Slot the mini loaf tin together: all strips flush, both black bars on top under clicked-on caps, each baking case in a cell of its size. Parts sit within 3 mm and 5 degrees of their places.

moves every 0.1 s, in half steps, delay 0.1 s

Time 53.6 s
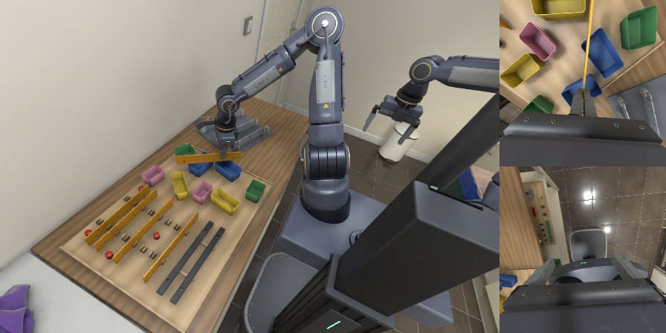C544 R636605412500600500590500457110e681524352 L502647413500600500476500597002e559536421

L551500603502536499500
L551500603502536499500
L550500599500536500500
L549500601500536500500e543516522
L549500601502536499500e540520526
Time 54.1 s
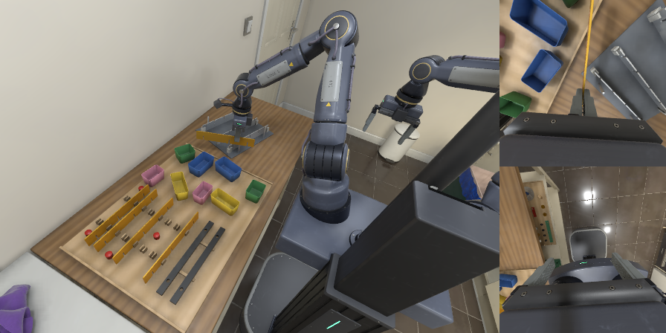C544 R636605412500600500590500457110e681524352 L515648440500600499508501600002e572538425

L549500601502534499500
L548500600502534499500
L550500599500534500500
L551500601503536501500
L551500603503536501500
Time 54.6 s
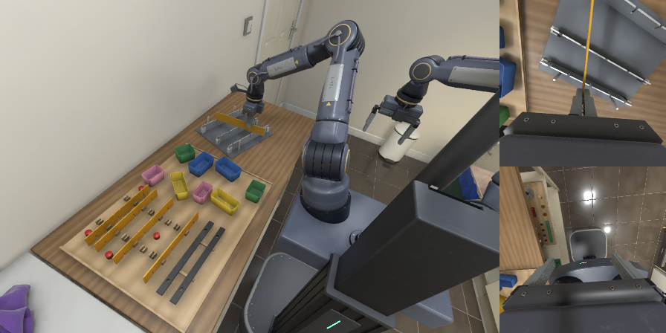C544 R636605412500600500590500457110e681524352 L528648468500600499539501592002e581544432

L547500598502536499500e518536532
L545500596500534500500
L540500585500530500500
L533498565502522499500
L521498539502514499500
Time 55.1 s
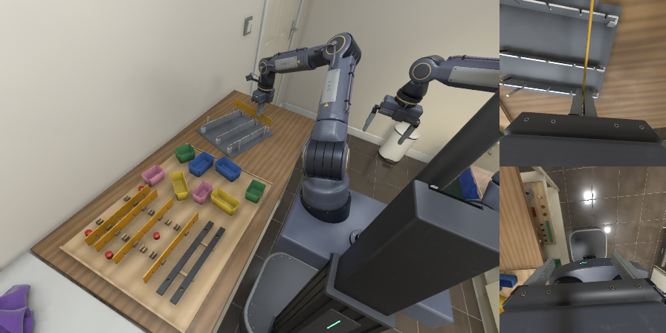C544 R636605412500600500590500457110e681524352 L539649493500600499565501576002e585553440

L511496517
hold
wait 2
L499498498
hold
L501498497501502502500
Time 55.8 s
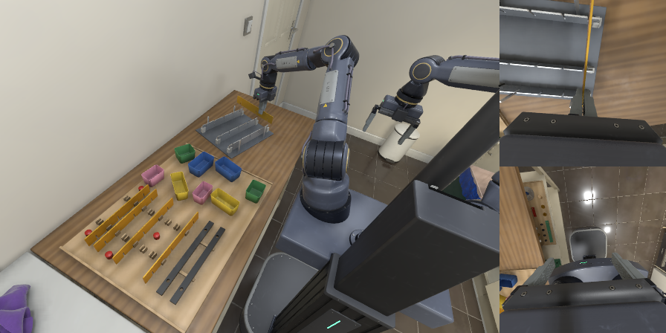C544 R636605412500600500590500457110e681524352 L541649497500600500568500573002e585555442

hold
hold
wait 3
L500496496
hold
hold
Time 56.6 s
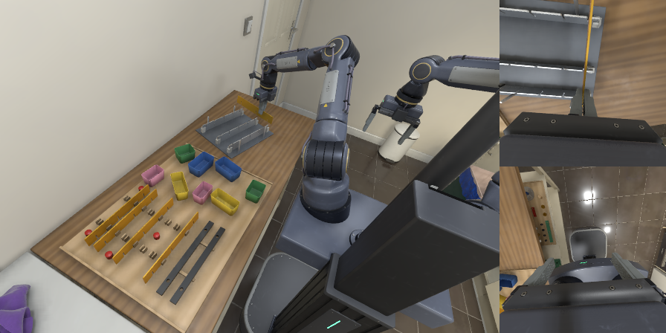C544 R636605412500600500590500457110e681524352 L541649496499600500569500573002e585555441

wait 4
L499510498
L499524498
L499540498
L499546498
L501540497
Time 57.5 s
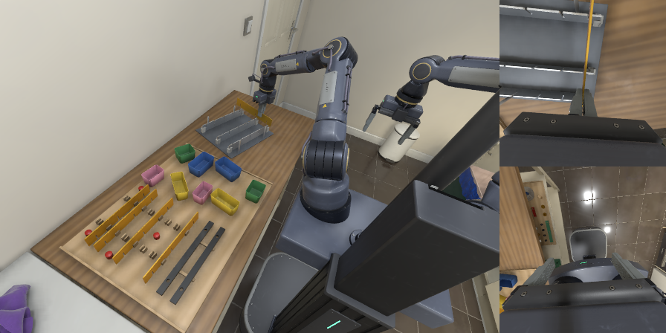C544 R636605412500600500590500457110e681524352 L541654497499600500569501573002e585558443

L501528497e502520512
L501516497e504516509
L501512497e502512506
L501516497e498512507
L501520497e499514509
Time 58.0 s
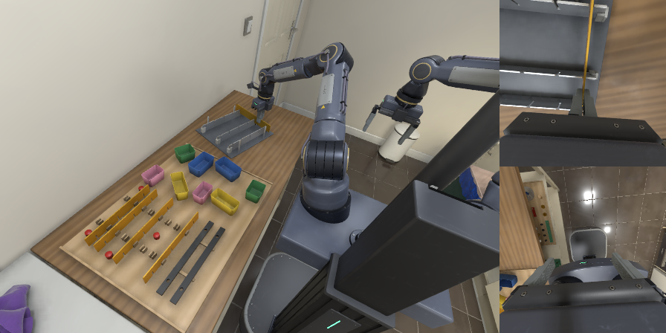C544 R636605412500600500590500457110e681524352 L541662497500600500569500573002e585563446

L501518497
L501514497
hold
L501500497
hold
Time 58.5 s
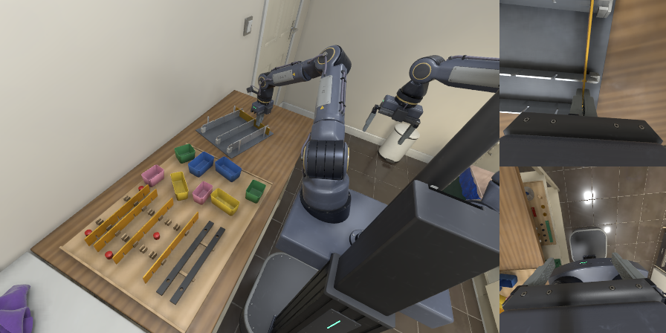C544 R636605412500600500590500457110e681524352 L541666497500600500569500573002e585564447

hold
L501500497500500500514
hold
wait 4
L499488498
L499474498
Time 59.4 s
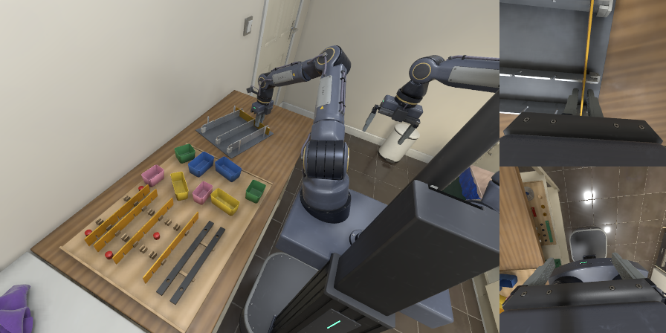C544 R636605412500600500590500457110e681524352 L541666496500600500569500573016e584564447

L501448497502498499500
L500422496500494500500
L485416478500486500500
L466438449500474500500e498458471
L445466422500466500500e490464474
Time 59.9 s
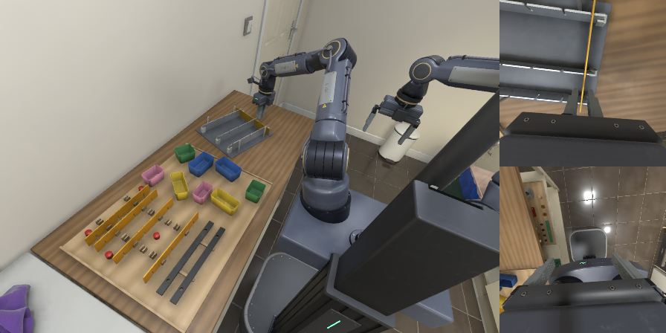C544 R636605412500600500590500457110e681524352 L539651494500600500563500578016e584554441

L437488411500464500500e482470479
L432496404500464500500e471474481
L432498404500464500500e468478484
L432498404500464500500e465482485
L430498404500466500500e463486488
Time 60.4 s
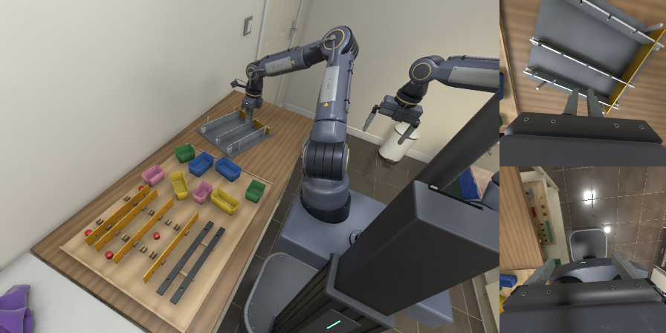C544 R636605412500600500590500457110e681524352 L524649473500600500538500592016e579548436

L433498406500466500500
L433498406498466501500
L431498402498466501500
L431498402500464500500
L431496402500464500500e447504494
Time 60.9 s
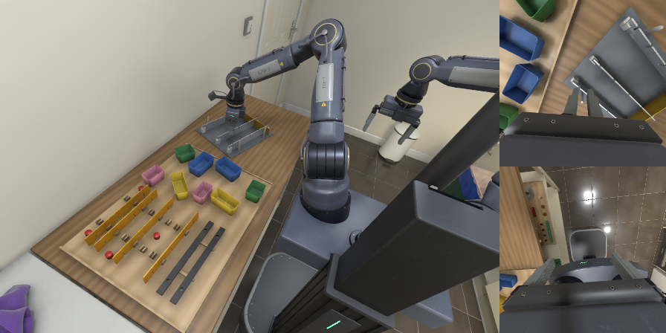C544 R636605412500600500590500457110e681524352 L506649448500600500507500600016e568545433

L429498403500464500500e445510497
L433498406500466500500e443514496
L432498404500466500500
L433498406498466501500
L429498403498464501500
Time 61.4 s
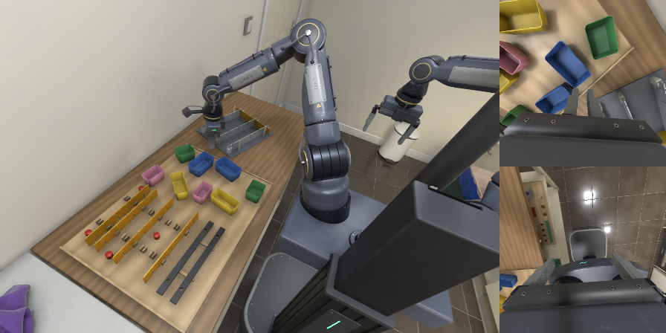C544 R636605412500600500590500457110e681524352 L488648423500600500476500597016e552547430

L432498404501464502500
L432498404501466502500e427534487
L432498404500466500500e424542486
L432500404500466500500e419546479
L431498402500464500500e420546470
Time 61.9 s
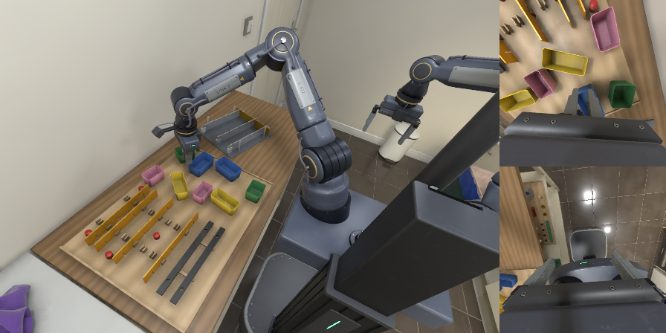C544 R636605412500600500590500457110e681524352 L467648396500600500444500583016e529557425

L432498404500464500500e422548463
L432498404501466502500e423550454
L432498404501466502500
L433500406500466500500
L436500409498466501500
